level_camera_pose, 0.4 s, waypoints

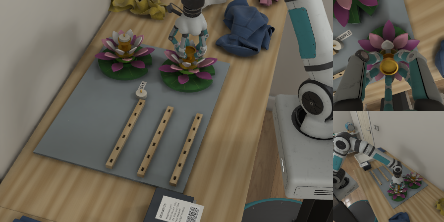R 109 1122 1423, 0 100 0, 99 0 -14, 53, tips 0 -34 146, 32 -11 146, 20 28 147, -20 27 146, -32 -11 146. Base. Camera 1246, 2 71 71, 100 -3 0
R527780606500600500599500486053t500500500i500500500m500500500r500500500l500500500 B500500500

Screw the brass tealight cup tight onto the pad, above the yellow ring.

R527781606500600500577500564054i501500500m501501500r500502500
